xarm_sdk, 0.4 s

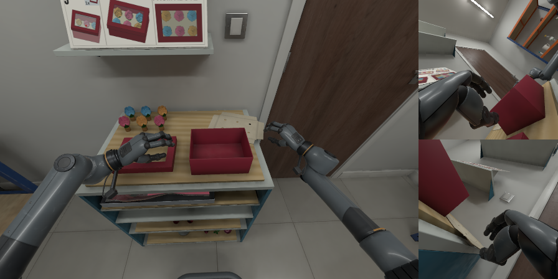R 638 -287 40, 71 42 -56, 41 39 82, 27, tips 16 25 123, 26 69 125, 6 69 124, -13 40 67. L 490 131 123, 46 -72 -52, -14 52 -85, 46, tips 17 -16 123, 26 -78 125, 6 -78 124, -13 -40 67. Base. Head -2 45. Camera 131 -3 522, 71 -2 -71, -3 -100 0
right.set_servo_cartesian([637.6, -286.6, 40.1, 124.1, 5.8, 124.6])
right.set_gripper_position(243)
right.move_thumb(16.5, 25.1, 123.2)
right.move_index(25.6, 69.3, 124.8)
right.move_middle(5.6, 68.8, 124.4)
right.move_ring(-13.1, 40.1, 67.2)
left.set_servo_cartesian([489.8, 131.0, 123.3, -121.4, 8.0, -152.1])
left.set_gripper_position(403)
left.move_thumb(17.0, -15.8, 123.4)
left.move_index(26.3, -77.7, 124.7)
left.move_middle(5.6, -78.0, 124.4)
left.move_ring(-13.1, -40.3, 66.7)
base.move(0.0, 0.0, 0.0)
head.move(-1.9, 45.0)

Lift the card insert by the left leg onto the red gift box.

right.set_servo_cartesian([636.8, -287.2, 15.4, 114.1, 11.1, 136.2])
right.set_gripper_position(244)
right.move_thumb(16.3, 24.8, 123.3)
right.move_index(25.4, 69.5, 124.9)
right.move_middle(5.6, 69.0, 124.5)
right.move_ring(-13.1, 40.1, 67.3)
left.set_servo_cartesian([476.4, 126.2, 111.6, -114.0, 11.1, -155.8])
left.set_gripper_position(408)
left.move_thumb(17.1, -15.6, 122.9)
left.move_index(26.4, -77.1, 124.7)
left.move_middle(5.6, -77.6, 124.6)
left.move_ring(-13.1, -40.2, 67.4)
